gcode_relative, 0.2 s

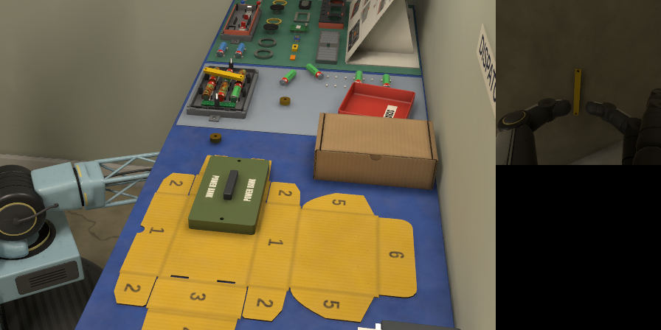R 918 0 56, 0 0 -100, 94 35 0, 22, tips 0 -24 158, 30 123 158, 0 22 160, -30 125 157. Base. Camera 45 -1348 1610, 34 75 -57, 91 -41 0

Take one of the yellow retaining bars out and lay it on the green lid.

G91 G1 X-1.3 Y-2.9 Z-17.4 A0.0 B0.0 C0.0 S21.8
